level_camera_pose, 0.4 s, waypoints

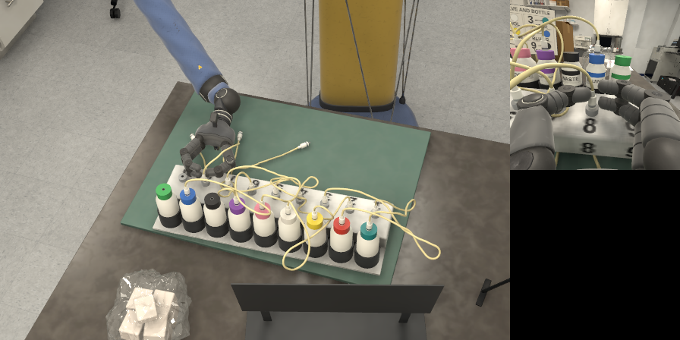R -260 1444 1198, -24 7 -97, -97 -1 24, 9, tips 0 -17 157, 15 13 159, -15 16 159. Base. Camera 1548, -6 77 64, 100 8 0
R435861549476507403403499524009t500500500i500500500m500500500 B500500500

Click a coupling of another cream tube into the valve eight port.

R435862549476506403403499524023t500494501i500508501m500506501
